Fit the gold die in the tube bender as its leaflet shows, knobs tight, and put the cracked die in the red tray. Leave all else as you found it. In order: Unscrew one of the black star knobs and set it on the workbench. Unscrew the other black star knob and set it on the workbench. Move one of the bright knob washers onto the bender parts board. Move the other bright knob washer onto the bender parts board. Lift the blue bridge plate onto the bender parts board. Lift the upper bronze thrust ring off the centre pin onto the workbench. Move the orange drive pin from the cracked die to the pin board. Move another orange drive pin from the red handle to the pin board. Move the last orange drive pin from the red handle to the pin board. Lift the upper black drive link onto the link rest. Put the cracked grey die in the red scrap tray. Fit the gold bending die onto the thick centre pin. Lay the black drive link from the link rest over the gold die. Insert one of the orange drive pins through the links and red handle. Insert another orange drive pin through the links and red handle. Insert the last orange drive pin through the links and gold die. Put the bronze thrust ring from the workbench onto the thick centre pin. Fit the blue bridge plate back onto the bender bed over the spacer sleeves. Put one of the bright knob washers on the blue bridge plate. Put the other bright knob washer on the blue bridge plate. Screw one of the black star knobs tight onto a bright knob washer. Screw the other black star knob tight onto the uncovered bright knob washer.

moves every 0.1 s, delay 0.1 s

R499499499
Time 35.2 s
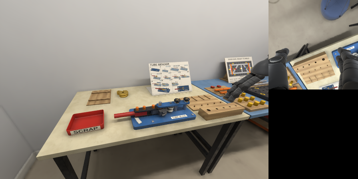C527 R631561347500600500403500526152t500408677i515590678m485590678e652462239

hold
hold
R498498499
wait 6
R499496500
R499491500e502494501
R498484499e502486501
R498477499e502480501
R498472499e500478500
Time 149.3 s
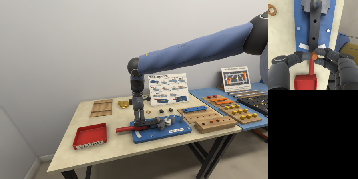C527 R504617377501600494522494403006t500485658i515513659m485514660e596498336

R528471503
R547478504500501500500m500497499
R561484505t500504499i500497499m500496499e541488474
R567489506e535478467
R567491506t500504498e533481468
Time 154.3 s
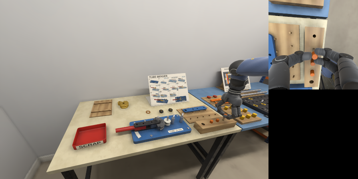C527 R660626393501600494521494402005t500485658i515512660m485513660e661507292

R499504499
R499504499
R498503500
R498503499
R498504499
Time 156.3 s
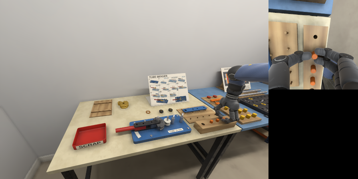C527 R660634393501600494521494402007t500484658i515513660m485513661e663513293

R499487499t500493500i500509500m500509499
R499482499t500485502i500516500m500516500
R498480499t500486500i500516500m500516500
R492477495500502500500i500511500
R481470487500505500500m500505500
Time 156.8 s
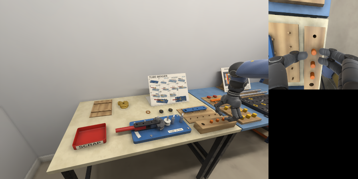C527 R660628393501600494521494402035t500470659i515528660m485528660e662510292

R468467477500509500500e505486481
R454472467501514500500e509488476
R446478462501517501500e511493475
R443483460500517501500e511497477
R442488460500517501500e509499482
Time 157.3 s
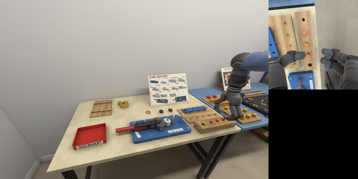C527 R642614380500600496502496400044t500466658i515533660m485533660e666503280

R441491459500518501500e508500484
R440492459500518501500e501490487
R440495458500518501500e496485490
R442498459500517501500e497490494
R445501461499517501500e500499499
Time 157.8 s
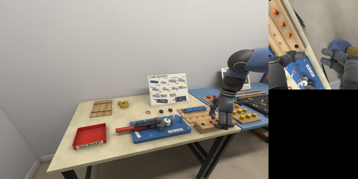C527 R612610359500600498470498405044t500466658i515533660m485533660e668497271

R454505468499514501500e500503504
R467509478499510501500e501505505
R481508487e502505503
R491504494500502501500
R497500498500501501500
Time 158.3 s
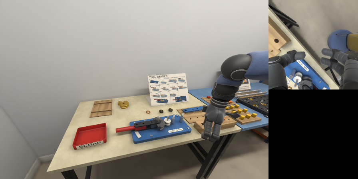C527 R593612345500600498451498413044t500466658i515533660m485533660e667496273

hold
hold
hold
R498499500
hold
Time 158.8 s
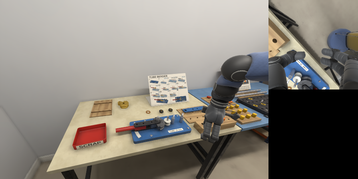C527 R592613345499600498450498414044t500466658i515533660m485533660e667497272

hold
hold
R499499499 B500499503
B500496511
B500491523
B500486535
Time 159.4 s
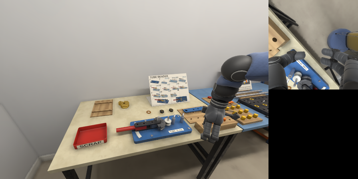C527 R592613345499600498450498413044t500466658i515533660m485533660e667497273

B500481546
R499499500 B500478556
B501475565
B501472572
B502470577
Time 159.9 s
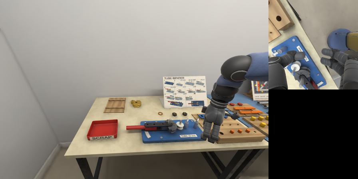C527 R592613345499600498450498414044t500466658i515533660m485533660e667497273

B502469580
B501468580
B501469579
B501471575
B501473569
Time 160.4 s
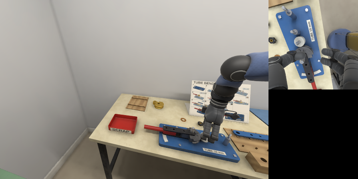C527 R592613345499600498450498413044t500466658i515533660m485533660e667497273

B501476562
B501479554
B500483543
B500488531
B500493519
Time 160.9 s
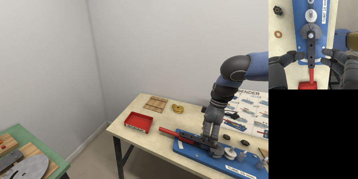C527 R592613345499600498450498413044t500466658i515533660m485533660e666497273

hold
hold
hold
hold
R499513500
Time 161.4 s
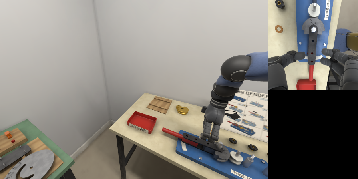C527 R592613345499600498450498413044t500466658i515533660m485533660e667497273

R499526501500499500500
R499532501
R499529500e504516509
R498523499e504513506
R498517499e504511504
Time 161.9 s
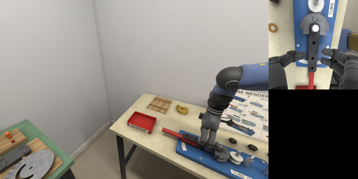C527 R592625345499600498451497413044t500466658i515533660m485533660e668503277

R499514499e504510503
R499513499e504509503
R499507499
hold
hold
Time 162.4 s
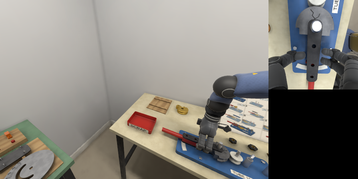C527 R592633345499600498451498413044t500466658i515533660m485533660e668507280

hold
hold
R498499500t500502500i500496500m500496500
Rt500509500i500488500m500488500
Ri500488500
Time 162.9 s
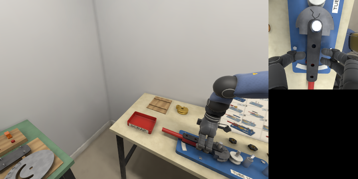C527 R592633345499600498451498413042t500467658i515531660m485531660e668507280

Rt500512500i500489500m500489500
R499498499t500500499i500499499m500499499
Rt500505497i500496497m500496497
Rt500509494i500492495m500492495
R499498499t500511494i500491495m500491495
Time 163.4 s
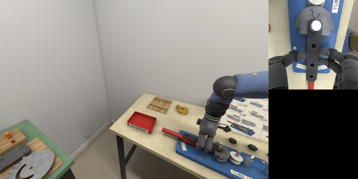C527 R592633345499600498451498413032t500471659i515525660m485525660e668507280

R499491499t500512495i500489496m500489496
R499483499i500489496
R498477499
R498475500
R499477500
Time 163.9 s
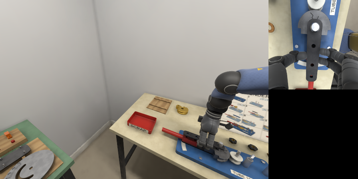C527 R592627345499600498451498413030t500472658i515525660m485525660e668505278

R499478500e499491492
R499478499e499490491
R498478502500501500500e498491494
R496481513500505500500e495493503
R494486527500511500500e488495516
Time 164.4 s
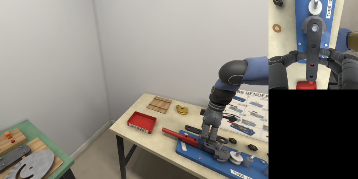C527 R592616346499600498449498414030t500472658i515525660m485525660e667499275

R491492545500519500500e482498530
R488496558500524500500e477501540
R487499564500526500500e473504544
R487501564501527500500e472508544
R488502563501527499500e472511544
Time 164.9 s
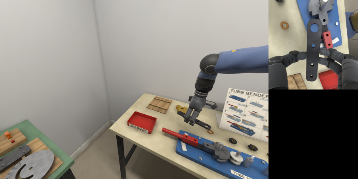C527 R587614373498600498421497439030t500472659i515525660m485525660e656497291

R488503563501527499500e470513544
R487505564502527499500e468516544
R487507564502527500500e467519543
R487508564502527500500e465520542
R488510563502527499500e461522543
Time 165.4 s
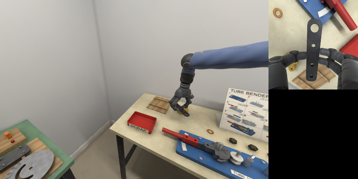C527 R581618407497600498401497484030t500472659i515525660m485525660e639504314

R488511563502526499500e458526543
R487513563502526499500e454529542
R488517561502526499500e450533542
R488520559502525499500e447537540
R490525552502522500500e449541537
